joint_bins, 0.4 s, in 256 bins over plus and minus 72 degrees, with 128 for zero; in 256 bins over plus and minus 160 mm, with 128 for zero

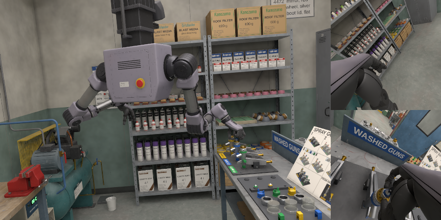R joints 21 -3 74 -38 -93 84, 521 -345 142, -1 3 -100, 7 -100 -3, 14, tips 15 25 109, 22 64 110, 5 45 63, -12 43 55, -28 40 51. L joints -15 48 137 28 -76 34, 401 362 283, 0 0 -100, -100 0 0, 96, tips 15 12 123, 26 -105 124, 5 -106 125, -16 -106 122, -40 -102 103. Torso joints 654. Base. Camera -1134 -682 583, 89 44 -13, 43 -90 -8

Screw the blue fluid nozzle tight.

111 138 156 161 158 54 37 128 129 128 128 130 128 128 128 132 128 126 133 128 127 131 128 128 128 128 128 128 255 128 128 128 128 128 128 128 128 128 128 128 128 128 128 128 128 128 128 128
